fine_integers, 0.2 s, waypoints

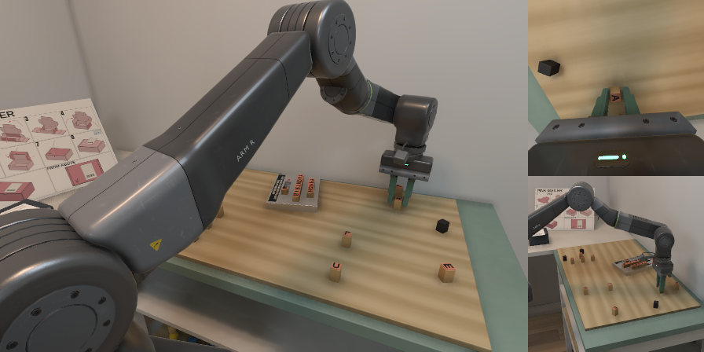R 645 -421 43, 1 4 -100, 32 95 4, 25. Camera -87 -232 423, 89 20 -41, 20 -98 -4
64451,-42076,4264,5139,30965,609,2477

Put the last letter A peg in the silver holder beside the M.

64445,-42073,4281,5139,30965,608,0
